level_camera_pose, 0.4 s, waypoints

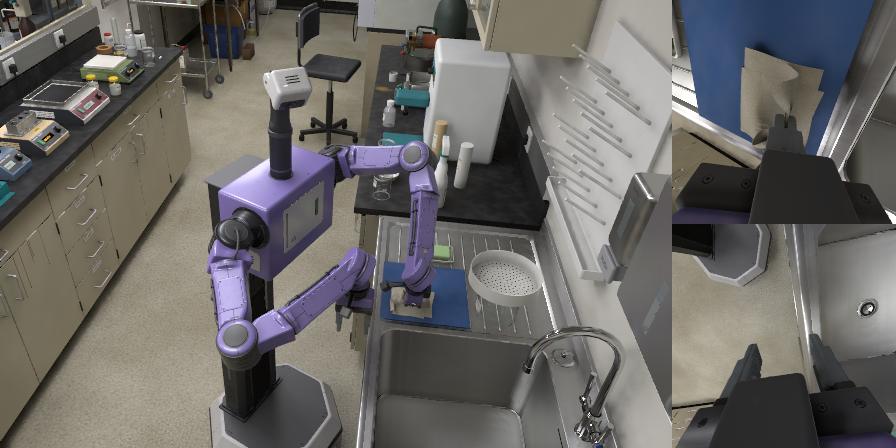R 89 1086 1060, 0 100 0, 99 0 -12, 61. L 280 1186 1271, 6 90 44, -13 45 -89, 2. Base. Camera 1233, 2 58 81, 100 -4 0
R522771515500600500599500488061 L570796568506590544487545411002 B500500500

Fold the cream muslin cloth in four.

R522772515500600500599500488061 L570801565504596529486529405024
